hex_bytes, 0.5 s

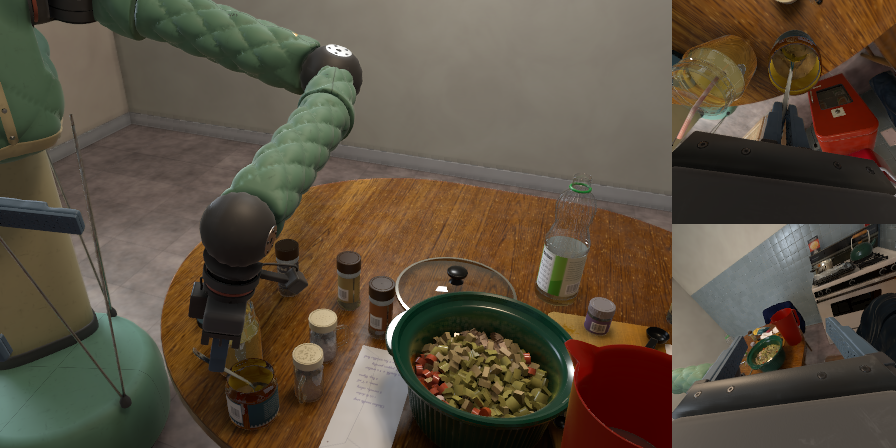R -227 247 339, 99 8 -8, -9 23 -97, 110. L -163 548 565, -22 97 -1, 6 0 -100, 8. Camera 652, 0 51 86, 100 1 0

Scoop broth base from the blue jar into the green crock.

8008017FF8008008000006D580685A7FFC6E7F8FFF
